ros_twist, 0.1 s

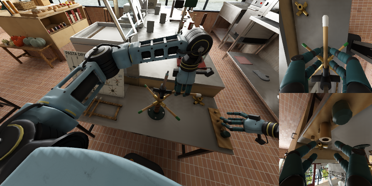R 507 -348 871, 45 53 -72, -76 65 0, 44, tips 18 -30 131, 19 30 131, -19 31 131, -19 -30 131. L 466 -47 1025, 2 -11 -99, -99 -17 0, 21, tips 19 18 131, 19 -19 131, -19 -18 131, -19 18 131. Base. Camera 124 27 1369, 58 24 -78, 37 -93 0

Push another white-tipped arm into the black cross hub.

right_twist: {linear: {x: 0.000, y: 0.000, z: 0.000}, angular: {x: 0.00, y: 0.00, z: 0.00}}
right_gripper: {position: 0.045}
right_thumb: {thumb_x: 0.000, thumb_y: 0.000, thumb_z: 0.000}
right_index: {index_x: 0.000, index_y: 0.000, index_z: 0.000}
right_middle: {middle_x: 0.000, middle_y: 0.000, middle_z: 0.000}
right_ring: {ring_x: 0.000, ring_y: 0.000, ring_z: 0.000}
left_twist: {linear: {x: 0.092, y: -0.037, z: 0.068}, angular: {x: 0.01, y: 0.00, z: 0.37}}
left_gripper: {position: 0.022}
left_thumb: {thumb_x: 0.000, thumb_y: 0.000, thumb_z: 0.000}
left_index: {index_x: 0.000, index_y: 0.000, index_z: 0.000}
left_middle: {middle_x: 0.000, middle_y: 0.000, middle_z: 0.000}
left_ring: {ring_x: 0.000, ring_y: 0.000, ring_z: 0.000}
cmd_vel: {linear: {x: 0.000, y: 0.000}, angular: {z: 0.00}}
